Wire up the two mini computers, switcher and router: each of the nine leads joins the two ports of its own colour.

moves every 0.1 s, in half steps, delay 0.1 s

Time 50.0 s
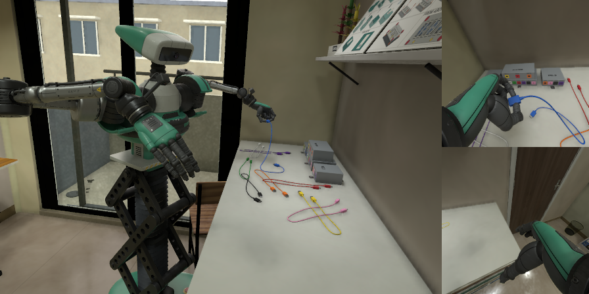C517 R479563418538588528561500420096t515488623i521606624m504606625r487607622l472604602e364535442 L570584652527587459406515470006t518468606i518439608m506455563r490457556l478458551e452532659

L498456487t500501500i501502499m500501502r500500502l500501501e482588505
L497454486500502494500m500501503r500501503l501501502e492646503
L497454489498500493500i500502499m500501503l501501503e504624498
L497452489498502493500t500498499i500503499m500500502r500501502e504562496
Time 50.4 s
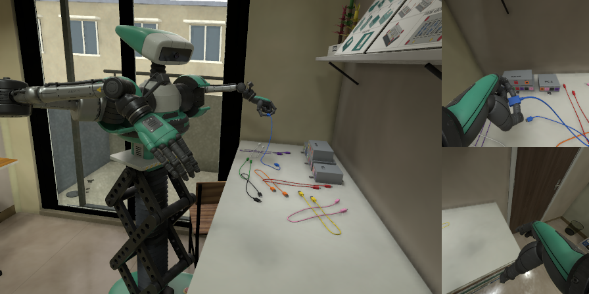C517 R479563418538588529561500420096t515488623i521606624m504606625r487607622l472604602e364535442 L569575649530586458406519471007t518470606i519439608m506456565r490458558l479459553e449549660

L497454483500504494500e501518499
L493438475500504492500
L490416464500504489500
L487406455501506487500m500500501e506498503
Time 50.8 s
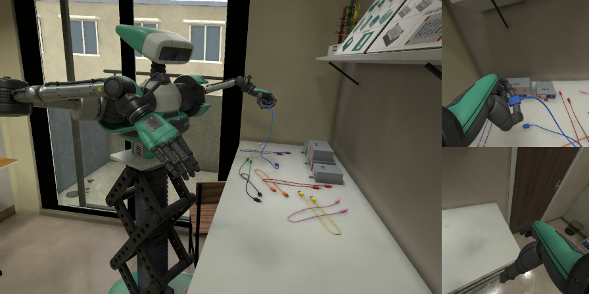C517 R479563418538588528561500420096t515488623i521606624m504606625r487607622l472604602e364535442 L568562645534584457407524473006t518469606i518439608m506456567r490459560l479460554e450556659

L485404448499506486500e523526502
Re501504499 L484408444498506487500e537540504
L482412440500506489500i501504499e541522505
L480420433500506489500e548518507
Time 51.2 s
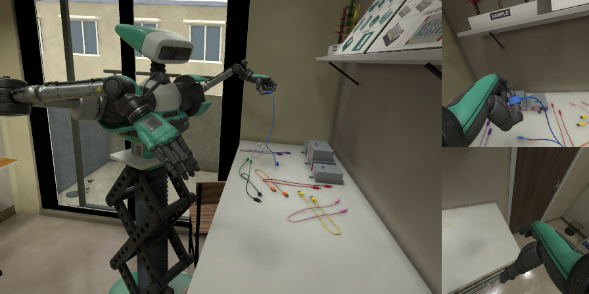C517 R479563418538588528560500420096t515488623i521606624m504606625r487607622l472604602e364534442 L565542633540580456408533477006t518469606i518439608m506456568r490459560l479460554e454560660

L479416429500504489500i501504498m500500499e546504510
L476426423500504489500t500498499r500500499l500500499
L476428420501506490500t500499499
L482450440500506494500
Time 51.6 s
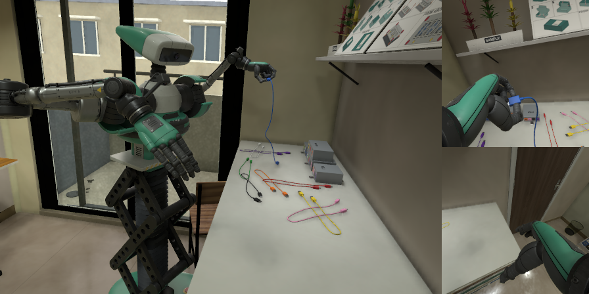C517 R479563418538588528561500420096t515488623i521606624m504606625r487607622l472604602e364536442 L561525617546577455411541480006t518469606i518439608m507456567r490459559l479460554e463560661

L492480471l500500501
L498496496499500499500i500503499m500500501r500500501
hold
hold
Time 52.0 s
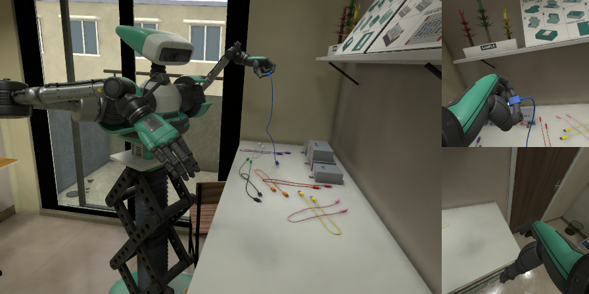C517 R479563418538588528561500420096t515488623i521606624m504606625r487607622l472604602e364536442 L559520612546576454412543481006t518469606i518439608m506456567r490459560l478460554e467557662

hold
L501500499
hold
L500500500
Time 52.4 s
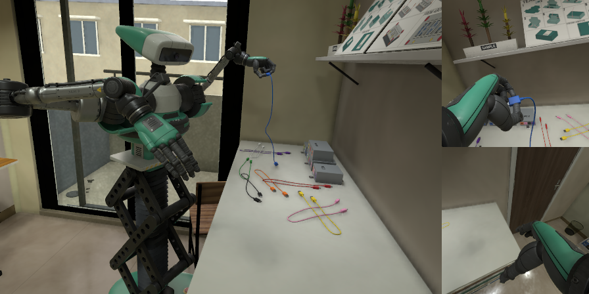C517 R479563418538588529561500420096t515488623i521606624m504606625r487607622l472604602e364536442 L559520612546576454412543481006t518469606i518439608m507456568r490459560l478460554e467557662

hold
hold
hold
hold
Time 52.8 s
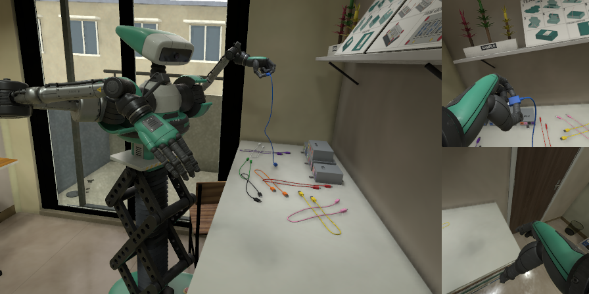C517 R479563418538588528561500420096t515488623i521606624m504606625r487607622l472604602e364536442 L559520612546576454412543481006t518469606i518439608m507456568r490459560l478460554e467557662

hold
hold
hold
hold
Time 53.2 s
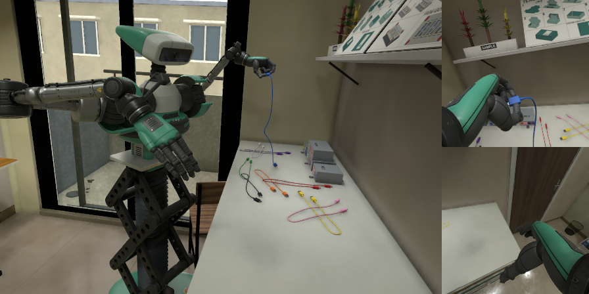C517 R479563418538588528561500420096t515488623i521606624m504606625r487607622l472604602e364536442 L559520612546576454412543481006t518469606i518439608m507456568r490459560l478460554e467557662

hold
hold
hold
hold
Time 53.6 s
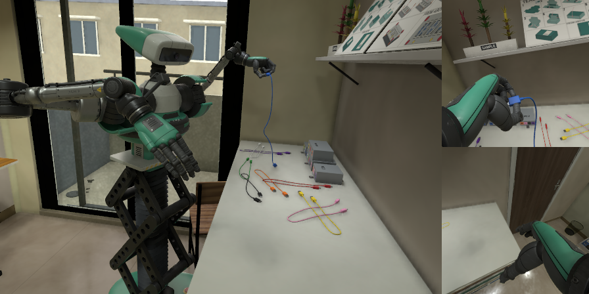C517 R479563418538588528561500420096t515488623i521606624m504606625r487607622l472604602e364536442 L559520612546576454412543481006t518469606i518439608m507456568r490459560l478460554e467557662

hold
hold
hold
hold
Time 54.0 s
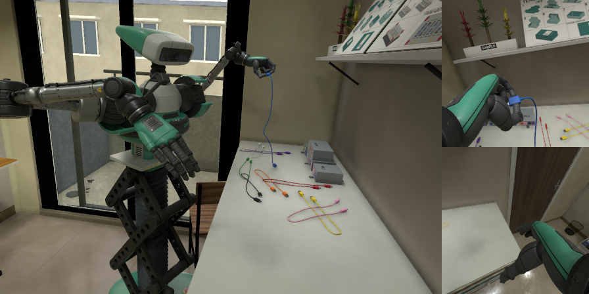C517 R479563418538588528561500420096t515488623i521606624m504606625r487607622l472604602e364536442 L559520612546576454412543481006t518469606i518439608m507456568r490459560l478460554e467557662

hold
hold
Lt499500500m500500501
hold
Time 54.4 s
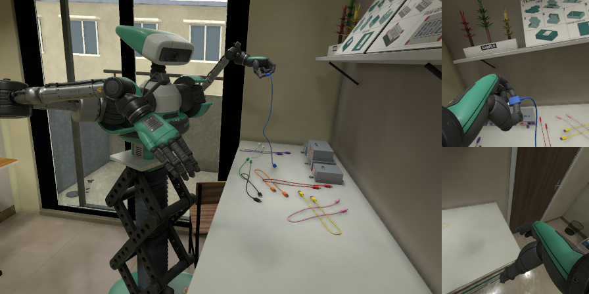C517 R479563418538588528561500420096t515488623i521606624m504606625r487607622l472604602e364536442 L559520612546576454412543481006t518469606i518439608m507456568r490459560l478460554e467557662

hold
hold
L495478476
L490458452
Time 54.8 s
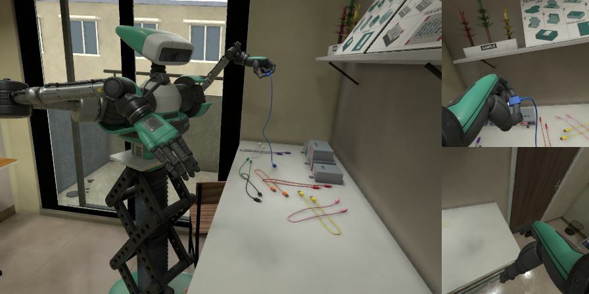C517 R479563418538588528561500420096t515488623i521606624m504606625r487607622l472604602e364536442 L559520611546576454412543481007t517469607i518439608m507456568r490459560l478460554e467557662

L485444434500502503500
L481436423500504506500e593444496
L481434414500506506500e614444486
L483440416500506506500e632448467
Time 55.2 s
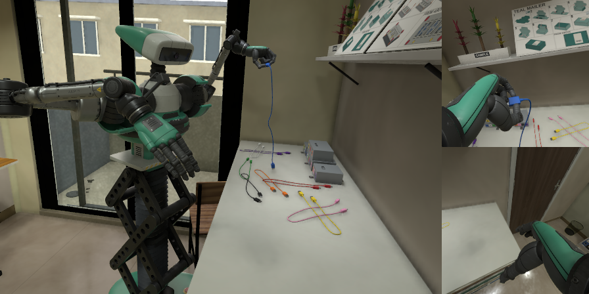C517 R479563418538588528561500420096t515488623i521606624m504606625r487607622l472604602e364535442 L555507596544577453410541483007t517469607i518439608m507456568r490459560l478460554e481547663

L484452423500506506500e640464449
L487460428502504504500e649476425
L486466427502504504500e649476398
L484470414500506506500e627468386
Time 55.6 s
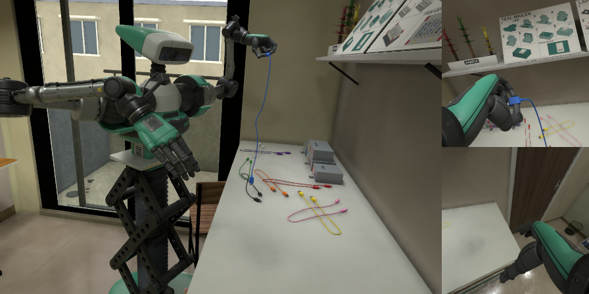C517 R479563418538588528561500420096t515488623i521606624m504606625r487607622l472604602e364535442 L552498582540579453408538486007t517469607i518439608m507456568r490459560l478460554e511539652

L481472400502506504500e584446398
L479476393503504503500e548438422
L476484393502504504500e526438437
L479496393500506506500e512442449
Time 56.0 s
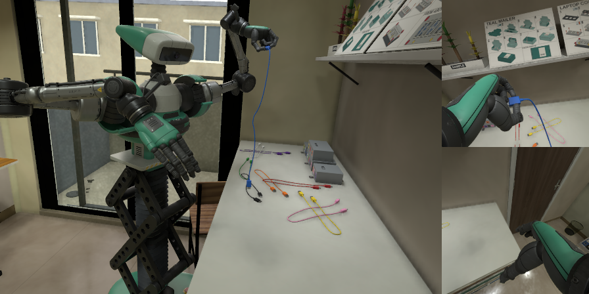C517 R479563418538588528560500420096t515488623i521606624m504606625r487607622l472604602e364535442 L548492559534581452406534490007t517469607i518439608m507456568r490459560l478460554e530528630

L482504396500506506500e504446455
L485512396502506504500e500448459
L486522397502506504500e496452461
L488528399499506504500e500462456
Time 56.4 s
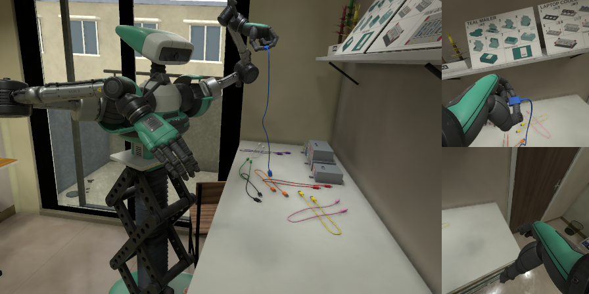C517 R479563418538588528561500420096t515488623i521606624m504606625r487607622l472604602e364535442 L543494536529583452405530494007t517469607i518439608m507456568r490459560l478460554e532516619

L488536401499506504500e508476445
L488544404500506506500e513486436
L491552407500504506500e515496437
L492558411500504506500e515502440
